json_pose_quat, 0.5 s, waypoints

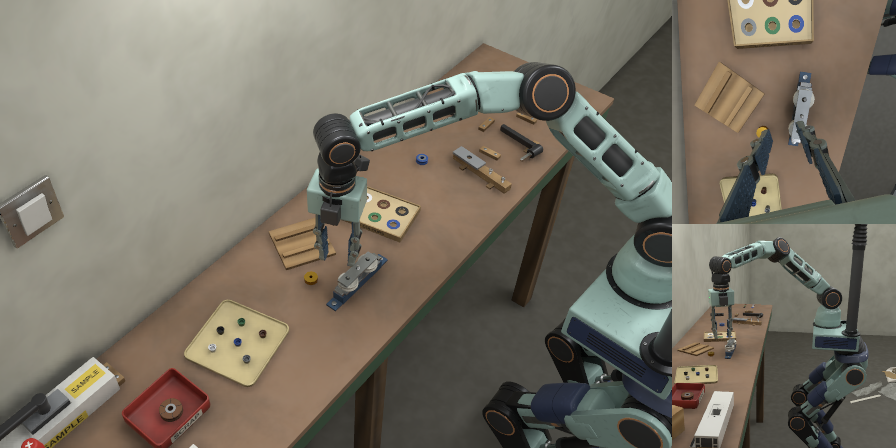R 479 397 94, 0 -1 -100, -89 -45 0, 44. Base. Camera -171 1079 1186, 47 -49 -73, -72 -69 0
{"arm": {"position": [0.479, 0.397, 0.094], "rotation": [0.003, 0.853, -0.523, 0.000], "gripper": 0.044}, "base": [0.000, 0.000, 0.000]}

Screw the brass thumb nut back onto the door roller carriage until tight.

{"arm": {"position": [0.518, 0.433, 0.079], "rotation": [0.000, 0.967, -0.256, 0.003]}}
